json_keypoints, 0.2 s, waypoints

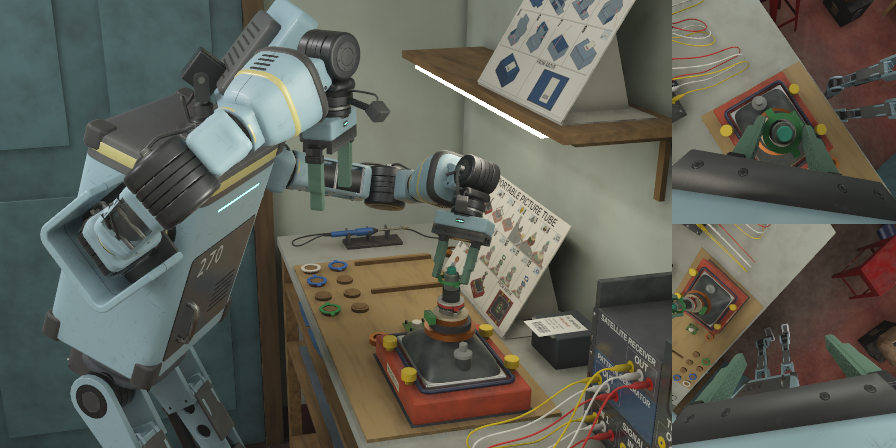R 403 -182 526, 0 0 -100, 0 -100 0, 110. L 516 178 250, -12 -49 -87, -97 23 1, 51. Base. Camera 844 -1352 926, -33 88 -34, 94 34 -2
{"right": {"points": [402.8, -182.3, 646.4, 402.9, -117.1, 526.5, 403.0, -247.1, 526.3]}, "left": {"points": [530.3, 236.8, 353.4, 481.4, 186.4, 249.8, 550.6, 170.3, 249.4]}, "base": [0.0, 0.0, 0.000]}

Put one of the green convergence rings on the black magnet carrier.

{"right": {"points": [402.8, -181.9, 646.5, 402.8, -116.8, 526.5, 402.7, -246.8, 526.4]}, "left": {"points": [529.8, 236.1, 343.9, 486.2, 185.2, 239.8, 545.7, 171.5, 239.5]}, "base": [-0.1, -0.5, 0.000]}
